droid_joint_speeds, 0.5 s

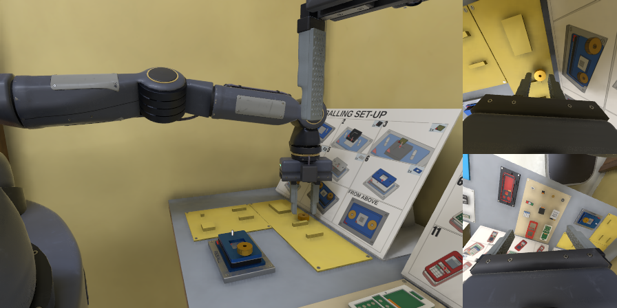R joints 9 -4 -2 110 -21 71 -4, 335 -335 1076, 0 0 -100, 0 100 0, 110. L joints -18 93 35 19 -55 82 -100, 640 -76 836, 0 0 -100, 72 -70 0, 34. Torso joints 534. Base. Camera 125 -402 1078, 65 74 -18, 75 -67 -2

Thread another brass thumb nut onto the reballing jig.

[0.00, 0.00, 0.00, 0.00, 0.00, 0.00, 0.00, 0.00, 0.00, 0.04, -0.01, -0.03, 0.00, -0.03, 0.00, 0.81, 0.001, 0.000, 0.000, 0.000]
